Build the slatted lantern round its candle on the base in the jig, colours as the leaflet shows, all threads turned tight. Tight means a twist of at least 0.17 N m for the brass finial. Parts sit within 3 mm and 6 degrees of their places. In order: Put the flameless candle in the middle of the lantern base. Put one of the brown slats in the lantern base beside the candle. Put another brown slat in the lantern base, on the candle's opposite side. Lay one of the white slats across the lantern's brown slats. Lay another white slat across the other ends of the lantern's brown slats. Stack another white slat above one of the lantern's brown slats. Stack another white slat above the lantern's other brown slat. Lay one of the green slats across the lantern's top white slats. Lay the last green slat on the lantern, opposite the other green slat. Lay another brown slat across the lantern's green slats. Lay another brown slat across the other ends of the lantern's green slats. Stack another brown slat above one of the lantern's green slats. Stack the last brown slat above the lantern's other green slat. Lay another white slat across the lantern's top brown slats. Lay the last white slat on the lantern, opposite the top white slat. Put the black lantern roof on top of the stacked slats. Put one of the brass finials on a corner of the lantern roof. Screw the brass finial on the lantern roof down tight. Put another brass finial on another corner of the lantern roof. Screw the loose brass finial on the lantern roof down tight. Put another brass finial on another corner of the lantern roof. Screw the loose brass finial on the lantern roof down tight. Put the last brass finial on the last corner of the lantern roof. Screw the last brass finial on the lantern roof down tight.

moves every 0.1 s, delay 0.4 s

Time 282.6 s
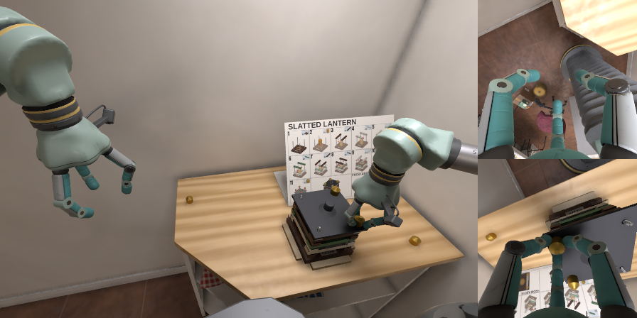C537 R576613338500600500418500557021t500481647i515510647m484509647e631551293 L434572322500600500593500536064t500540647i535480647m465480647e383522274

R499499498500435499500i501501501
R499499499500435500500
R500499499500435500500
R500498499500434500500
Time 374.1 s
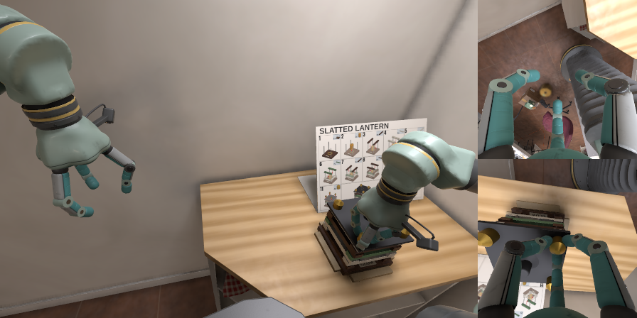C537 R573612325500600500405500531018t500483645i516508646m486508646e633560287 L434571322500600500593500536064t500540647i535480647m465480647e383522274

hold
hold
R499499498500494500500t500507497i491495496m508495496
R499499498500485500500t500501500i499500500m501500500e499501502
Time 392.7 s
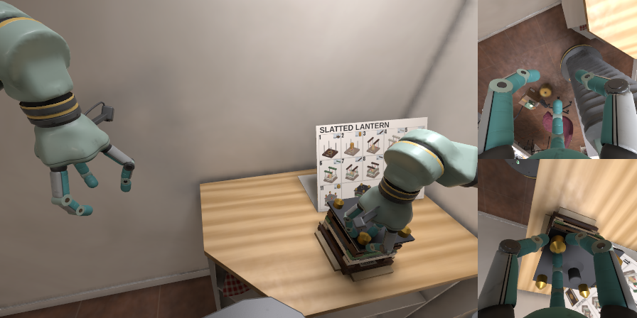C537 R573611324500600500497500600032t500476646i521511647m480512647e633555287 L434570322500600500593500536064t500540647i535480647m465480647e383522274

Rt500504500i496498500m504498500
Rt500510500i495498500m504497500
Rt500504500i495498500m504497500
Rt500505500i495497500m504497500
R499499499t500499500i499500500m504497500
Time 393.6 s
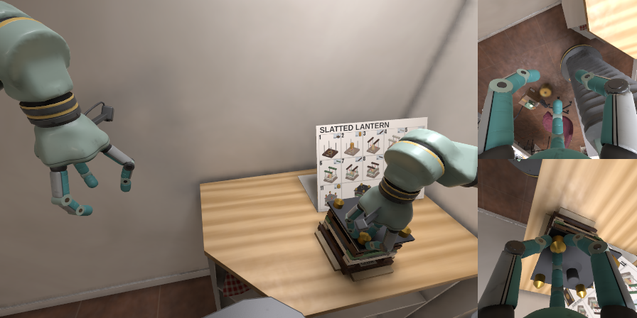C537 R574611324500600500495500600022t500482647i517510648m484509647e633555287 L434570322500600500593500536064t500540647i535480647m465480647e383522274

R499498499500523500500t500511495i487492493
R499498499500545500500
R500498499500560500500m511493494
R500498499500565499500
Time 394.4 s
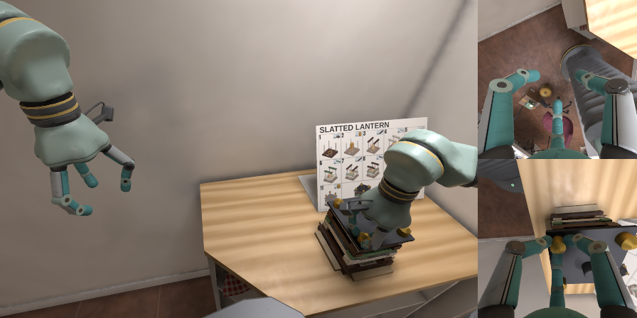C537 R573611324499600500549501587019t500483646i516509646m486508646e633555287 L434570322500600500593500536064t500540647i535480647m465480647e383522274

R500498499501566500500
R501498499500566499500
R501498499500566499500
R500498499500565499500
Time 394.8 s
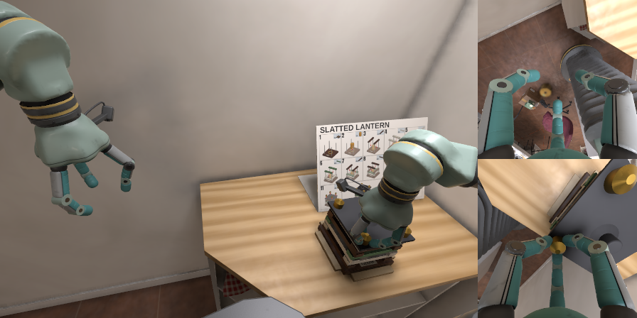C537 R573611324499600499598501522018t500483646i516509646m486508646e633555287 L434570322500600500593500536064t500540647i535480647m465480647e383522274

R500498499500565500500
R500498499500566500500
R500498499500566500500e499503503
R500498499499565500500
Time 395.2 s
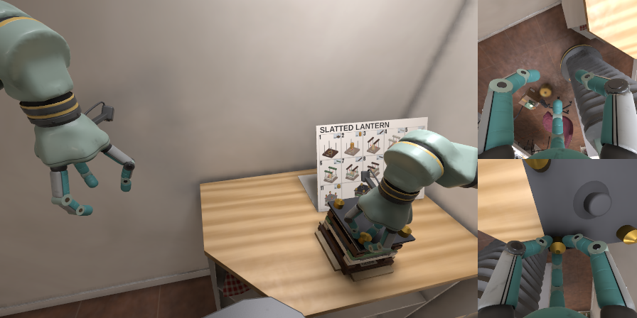C537 R573612324500600500581500442018t500483646i515509646m485508646e633556287 L434570322500600500593500536064t500540647i535480647m465480647e383521274

R500498498499565500500
R500498498499566500500
R500498498500566499500
R499498498500565500500
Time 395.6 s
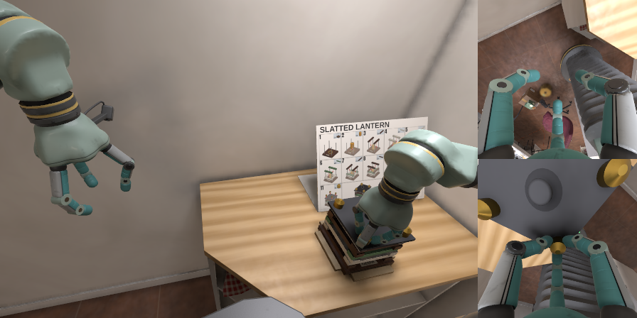C537 R573611325500600500511500401018t500483646i515509646m485508646e633555287 L434570322500600500593500536064t500540647i535480647m465480647e383521274

R499498498500565500500
R499498498500565500500
R499498498499565500500e499504503 Le500501501
R499498499499565500500
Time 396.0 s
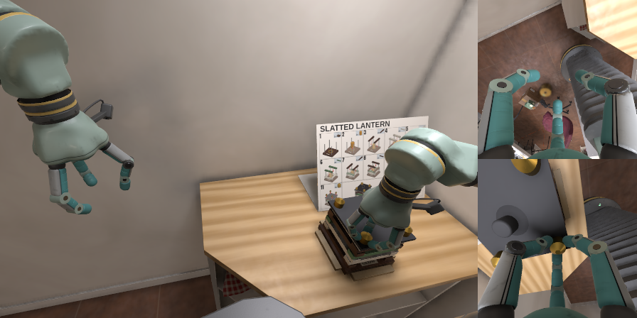C537 R574611324500600500434500425018t500483646i515509646m485508646e633555287 L434569322500600500593500536064t500540647i535480647m465480647e383521274

R499498499500566500500
R499498498500562500500
R499498499500542500500
R499498499500520500500t500513494i486490492m514491492
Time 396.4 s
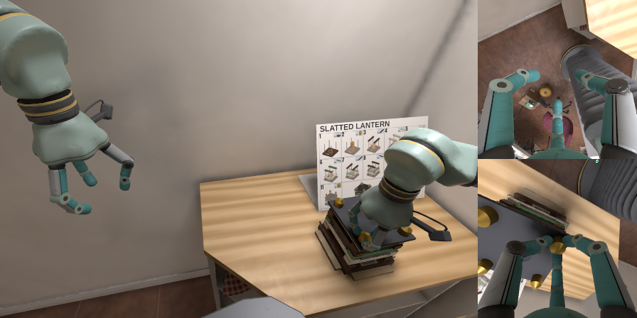C537 R573611324500600500400500499018t500483646i515509646m485508646e633556287 L434569322500600500593500536064t500540647i535480647m465480647e383521274

Rt500511495i488491493m512492493
hold
Rt500511495i488492494m511493494
R499498499501499500500t500508496i491494495m509495495
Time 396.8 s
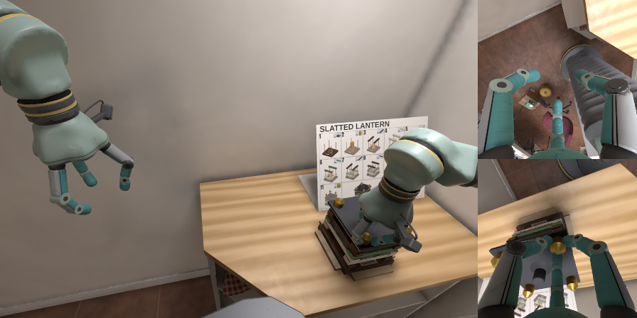C537 R573611324500600499421500561018t500483646i515509646m485508646e633556287 L434569322500600500593500536064t500540647i535480647m465480647e383521274

R499498499501494500500t500503499i497498499m503498499
R499498499500485500500t500499500i501500500m499500500
R499498499500465500500t500498500i502501500m498501500
R499499499500447501500t500497500i503501500m498502500
R499499498500435501500t500496500i504502500m497503500
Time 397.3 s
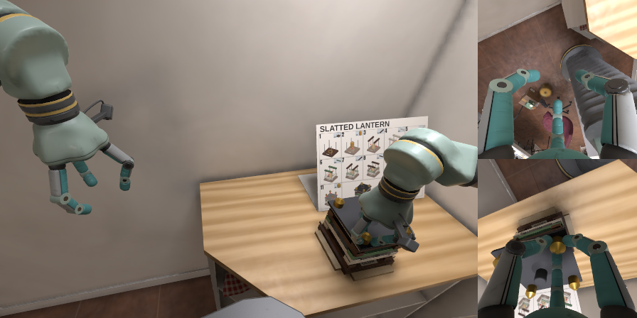C537 R573611324500600500422500562019t500482646i516509646m485508646e633556287 L434569322500600500593500536064t500540647i535480647m465480647e383521274

R500499498500432500500i503501500
R500498498501431500500i502501500
R500498499501431500500m498502500
R499498499500431500500
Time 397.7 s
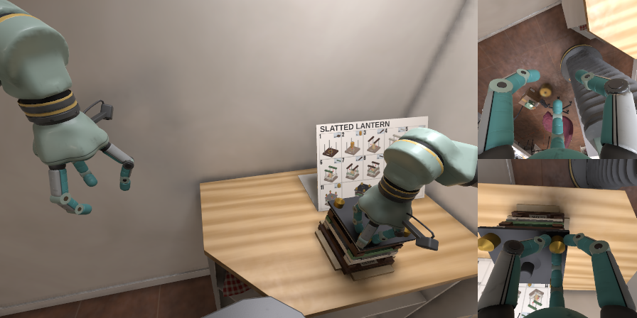C537 R573611325500600500402500518025t500479647i518510647m483509646e633556287 L434569322500600500593500536064t500540647i535480647m465480647e383521274

R499498498500430500500i500501500e499501503
R499498498500430500500
R500499498501431500500
R500498499501431500500t500499500
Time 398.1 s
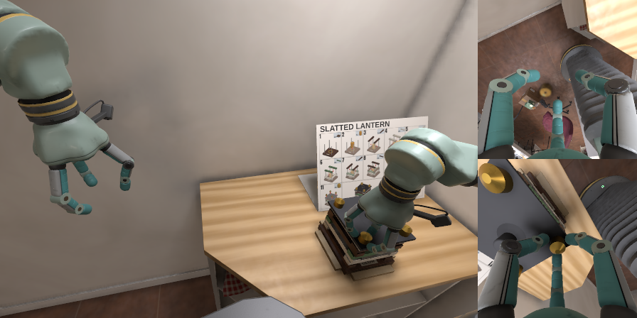C537 R573611325500600500423500436030t500477647i521511647m480511646e633555287 L434569322500600500593500536064t500540647i535480647m465480647e383521274

R500498499500431500500
R499498499500431500500
R499499499500431500500
R499499499501430500500
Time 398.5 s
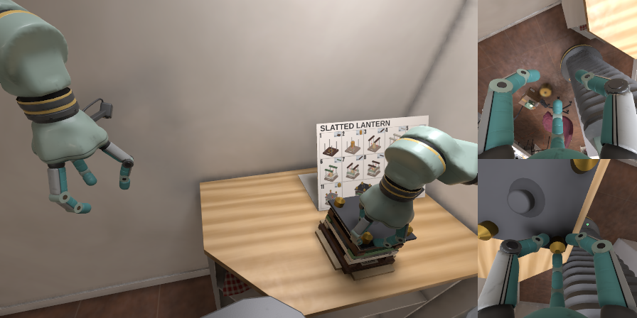C537 R573610324500600500502500400031t500477647i520512647m479512646e633554287 L434569322500600500593500536064t500540647i535480647m465480647e383521274

R500499498500430500500e500502501 Le500501501
R500498498500431500500
R500498499500431500500
R499498499500431500500
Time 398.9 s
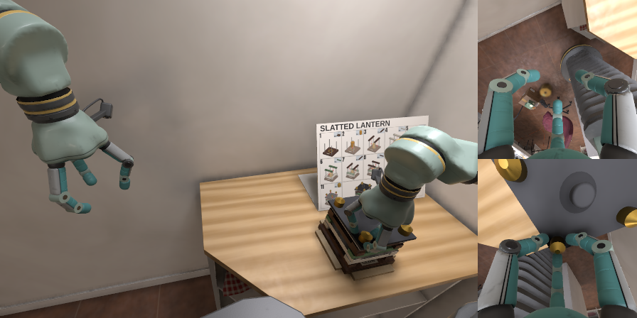C537 R573610324500600500579500438032t500476647i520512647m479512646e633553287 L434569322500600500593500536064t500540647i535480647m465480647e383521274

R499499499500431501500
R499498499500431501500
R500498499500431500500
R500498498501430500500
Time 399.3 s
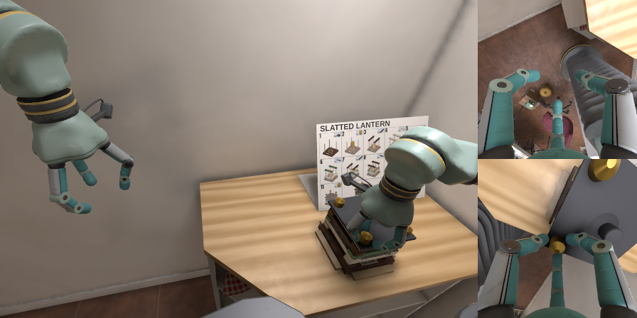C537 R574610324500600500599500511032t500476647i520512647m479512646e633554287 L434569322500600500593500536064t500540647i535480647m465480647e383521274

R500499498501434500500e499502502 Le500500501
R499499499500455500500
R499498499500479500500
hold
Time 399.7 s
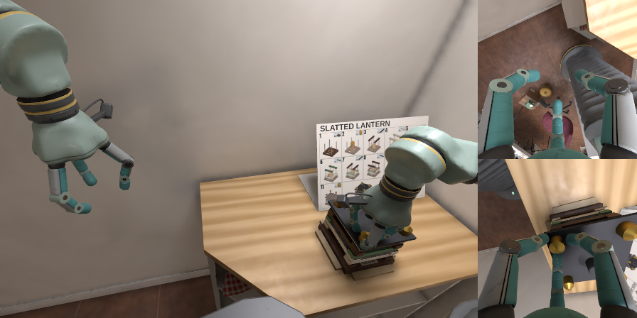C537 R573610324500600500554500584032t500476647i520512647m479512646e633553287 L434569322500600500593500536064t500540647i535480647m465480647e383521274

hold
hold
Rt500506500i496497500m507496500
Rm508495500
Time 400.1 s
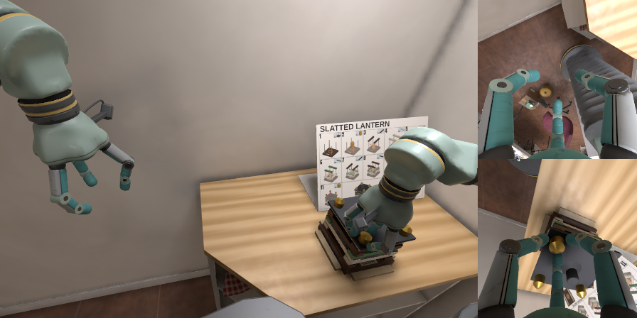C537 R573610324500600500495500600032t500476647i520512647m479512646e633554287 L434569322500600500593500536064t500540647i535480647m465480647e383521274

Rt500506500i496497500m504498500
Rt500506500i495497500
Rt500501500i495497500
Rt500506497i493496496m509495496
Rt500509495i489494493m514491493
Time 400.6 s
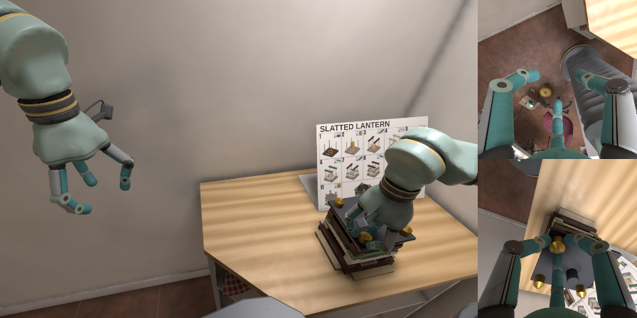C537 R573610324500600500495500600023t500480647i518510647m484509647e633554287 L434569322500600500593500536064t500540647i535480647m465480647e383521274

Rt500512494i487493492m516490492
R500498499500512500500t500511495m515491492
R500498499500534500500m514492493
R500498499500554500500
R499498499500563500500m513491493
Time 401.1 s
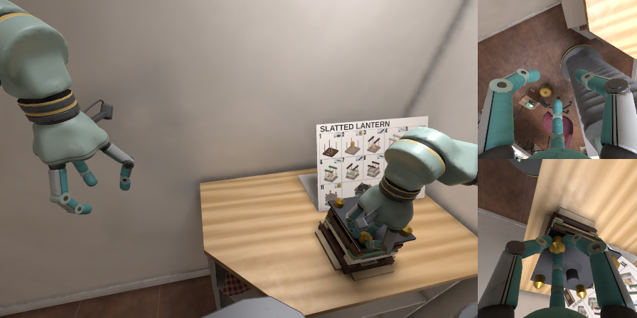C537 R573610324500600500495500600019t500482647i515508646m485509646e633554287 L434569322500600500593500536064t500540647i535480647m465480647e383521274

R499498499500565500500
R499498499500565499500t500512494i485494492m515490491
R499498499500566499500t500514493i483493491m516489490
R499498499500566499500t500515493i481492490m518488489
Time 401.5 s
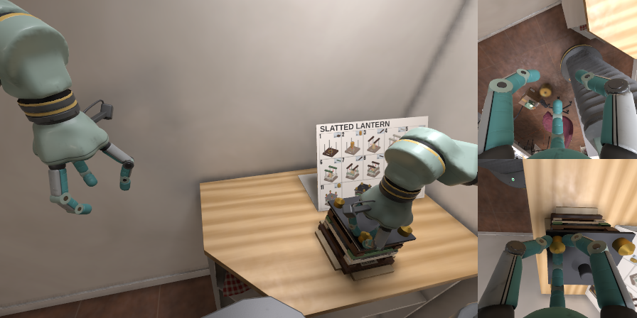C537 R574611324499600500540501592019t500483647i516508646m486509646e633554287 L434569322500600500593500536064t500540647i535480647m465480647e383521274

R500498499500565500500e500503502
R500498499500565500500
R500498499500565500500
R500498499500566500500
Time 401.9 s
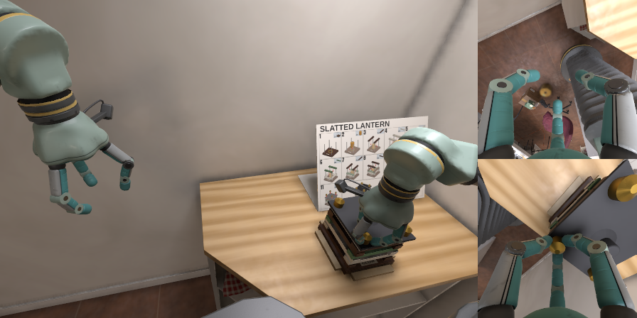C537 R573611324500600499595500532018t500483646i515508646m485509646e633554287 L434569322500600500593500536064t500540647i535480647m465480647e383521274

R500498499500566500500
R499498499500566499500
R499498499500565499500
R499498499500565499500
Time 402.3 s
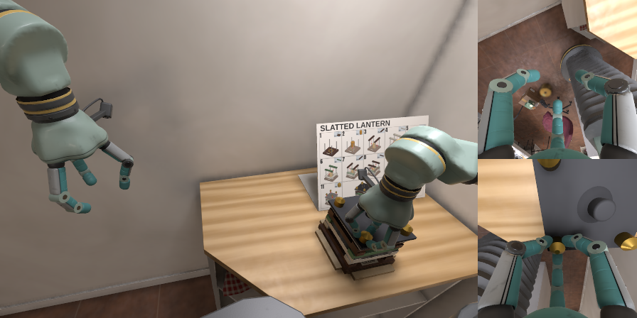C537 R573610324499600499587500451018t500483646i515508646m485509646e633554287 L434568322500600500593500536064t500540647i535480647m465480647e383521274

R499498498500565500500e499504502 Le500501501
R499498498500565500500
R499498498500559500500t500514493i481492489m518487488
R499498499500548500500
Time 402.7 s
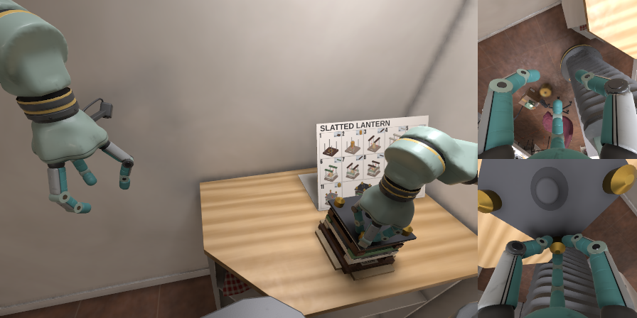C537 R573610325500600500531500405018t500483646i515508646m485509646e633554287 L434568322500600500593500536064t500540647i535480647m465480647e383521274

R499498499500539500500t500512494i483494491m515488490
R499498499500534500500t500510496i486496494m512490493
R499498499500533500500t500511494i484495492m514489491
R499498499500532500500t500513494i483494491m517488490
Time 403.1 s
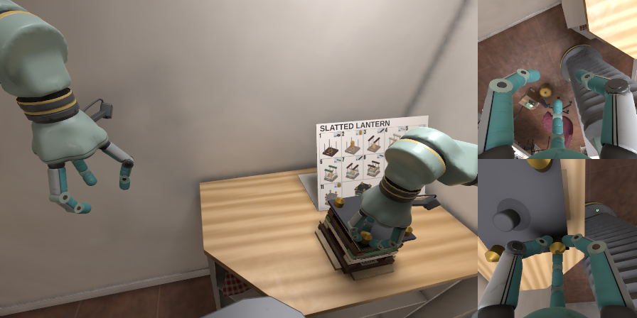C537 R573610324500600500446500416018t500483646i515508646m485509646e633555287 L434569322500600500593500536064t500540647i535480647m465480647e383521274

R499498499500532500500t500514492i481492489m518487488
R499498499500532500500t500514493
R499498499500532500500
R499498499500532500500
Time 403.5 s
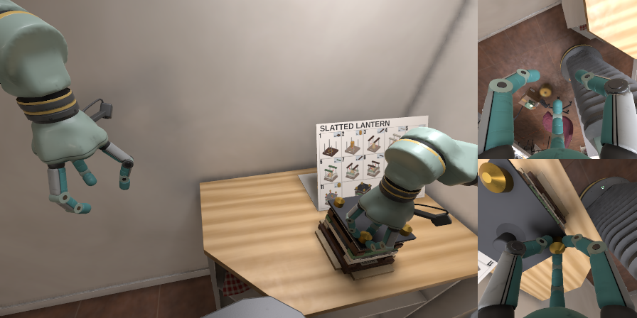C537 R573610324500600500415500448018t500483646i515509646m485509646e633555287 L434569322500600500593500536064t500540647i535480647m465480647e383521274

R500498499500533500500
R500498499500533500500
R500498499500533500500t500512494i484494491m515489491
R499497499500532500500t500513493i482493490m517488489
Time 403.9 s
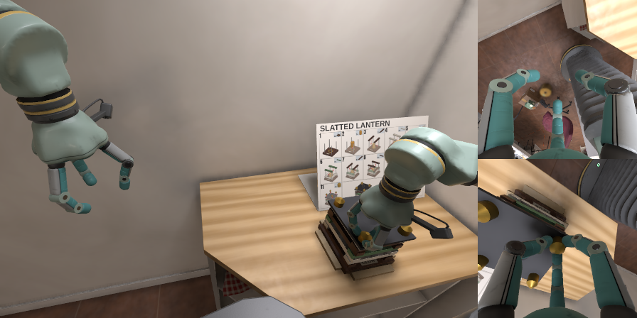C537 R573610324500600500401500486018t500483646i515508646m485508646e633555287 L434569322500600500593500536064t500540647i535480647m465480647e383521274

R500498499500532500500t500514493i481493489m518487488e499504503 Le500500501
R500498499500533500500t500510496i486497494m512490493
R499497499500527500500t500511495i484496492m514488492
Rt500513494i481495490m515487490
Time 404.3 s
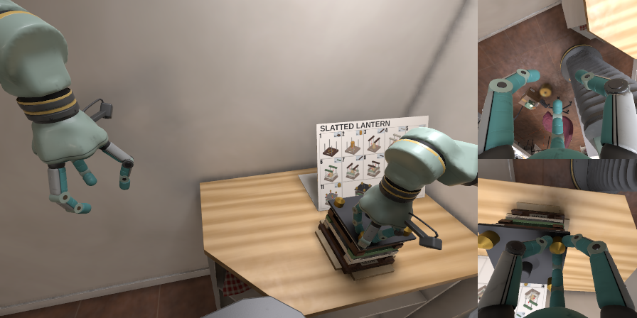C537 R573610324500600500404500528018t500483646i515508646m485509646e633555287 L434569322500600500593500536064t500540647i535480647m465480647e383521274

Rt500514493i479494489m517485489
R500498499500501500500
Ri479495489
hold
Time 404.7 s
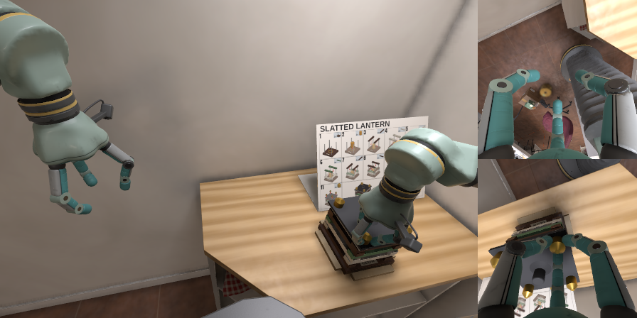C537 R573611324499600500421500561019t500483646i516508646m486509646e633556287 L434569322500600500593500536064t500540647i535480647m465480647e383521274

R500498499501497500500t500507497i489497495m509492495
R500498499501492500500t500499500i500499500m501500500
R499497499500477500500t500498500i501501500m499501500
R499498499500458500500t500497500i502501500m498501500
R499498498500443500500t500497500i503502500m497502500
R500498498501436500500t500496500i504502500m495503500
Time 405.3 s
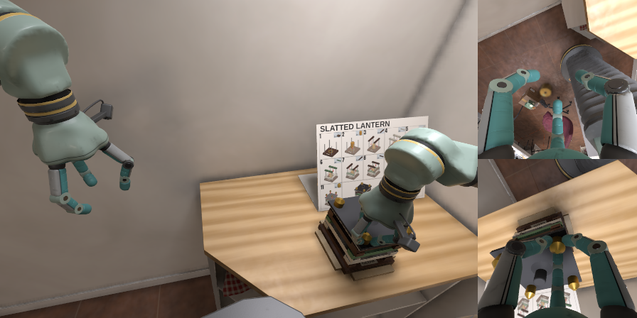C537 R573611324499600500421500562018t500483646i516508646m486509646e633556287 L434569322500600500593500536064t500540647i535480647m465480647e383521274

R500498498501434500500i503502500m496502500
R499498498501434500500i501502500
R499498498500434499500
R499498499500434499500
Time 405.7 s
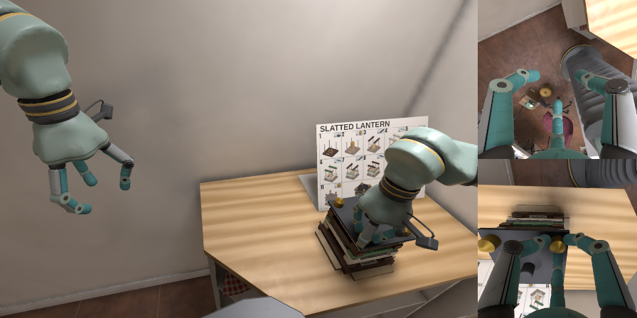C537 R573611325499600500405499530024t500480647i518509647m484510647e633556287 L434569322500600500593500536064t500540647i535480647m465480647e383521274

R500499499500446500500e499502503 Le500501501
R500499499500469500500
hold
hold
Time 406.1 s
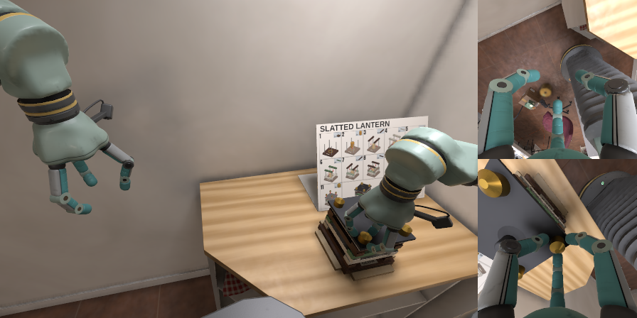C537 R573610324499600500420500440032t500476647i521512647m480512647e633555287 L434569322500600500593500536064t500540647i535480647m465480647e383521274

hold
Rt500504500i496498500m504497500
Rt500505500
Rt500505500i496498500m504497500
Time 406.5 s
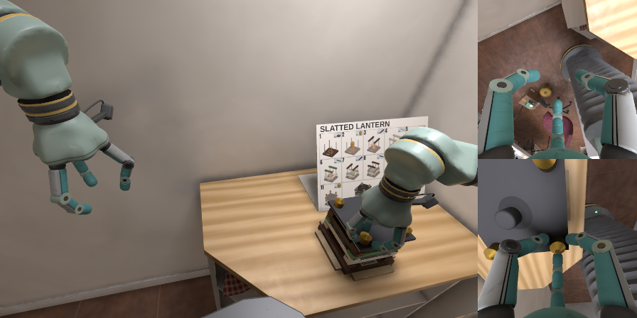C537 R574610324500600500456500410032t500476647i521512647m480512647e633555287 L434569322500600500593500536064t500540647i535480647m465480647e383521274

Rt500505500i496498500m505497500
Rt500505500i496498500m501499500
Rt500501500i497499500m502499499
Rt500506497i492496496m509495495
Rt500511494i486492492m516490491
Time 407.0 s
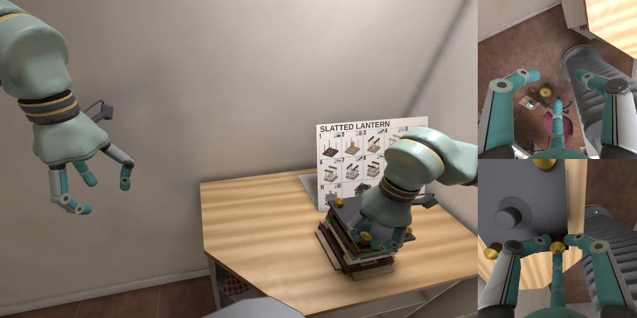C537 R574610324500600500457500410024t500481647i517510647m483510647e633555287 L434569322500600500593500536064t500540647i535480647m465480647e383521274

R499498498500501500500m515491492
R499498498500510500500i488492493
R499498498500520500500
R499498498500527500500i488493493
R499497498500529500500i487495493
R500497499500529500500t500512494i484496492m513488492
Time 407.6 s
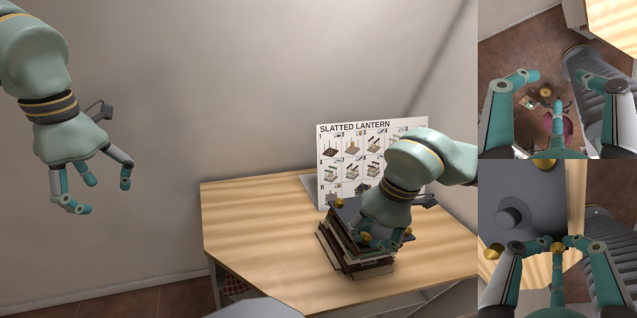C537 R574611324500600500456500410019t500483646i515509646m484509647e633555287 L434569322500600500593500536064t500540647i535480647m465480647e383521274

R500497499500529500500t500513494i481497491m514486491
R500497499500530500500t500514493i479497490m514483489
R499497498501529500500
R499497498501523500500i478498490m513482489
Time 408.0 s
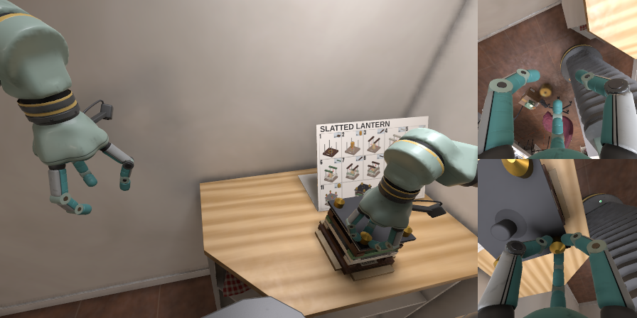C537 R573611324500600500432500427019t500483646i517505646m487511646e633555287 L434569322500600500593500536064t500540647i535480647m465480647e383521274

R499497499500516500500i478499490m513481489
R500497499500512500500
R499498498500497500500i477501490m512479489
hold
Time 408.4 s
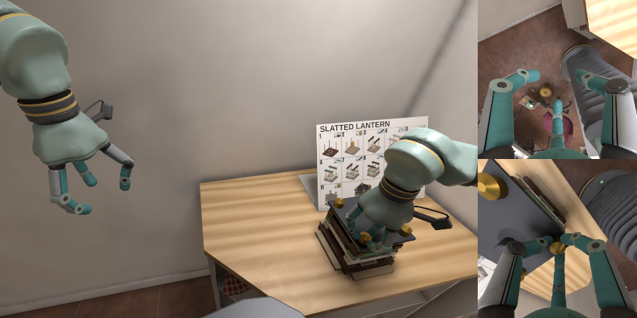C537 R573611324500600500410499457018t500484646i517504646m488512646e633555287 L434569322500600500593500536064t500540647i535480647m465480647e383521274

Ri477503490m512478489
hold
hold
Rt500509496i488498495m510490494
